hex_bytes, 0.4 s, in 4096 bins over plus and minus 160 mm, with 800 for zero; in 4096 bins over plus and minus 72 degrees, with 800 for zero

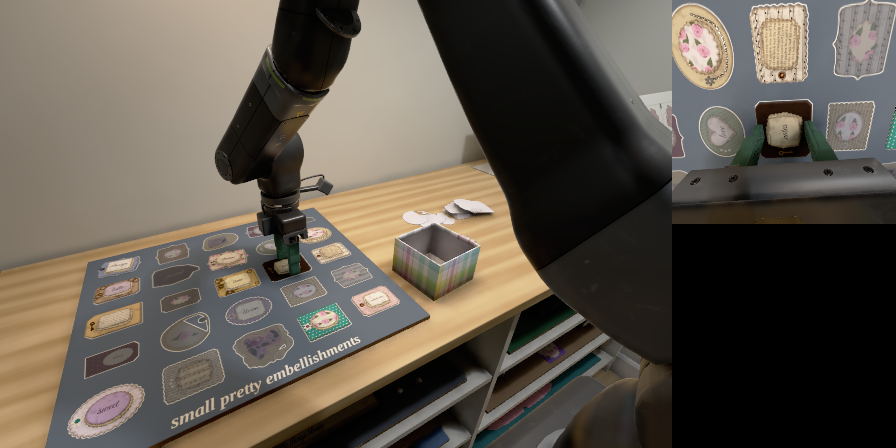R -102 380 529, 0 100 0, 51 0 -86, 52. Base. Camera 403, -1 49 87, 100 1 0

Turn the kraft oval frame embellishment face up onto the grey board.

9C97E06AF80F84868E480800800800
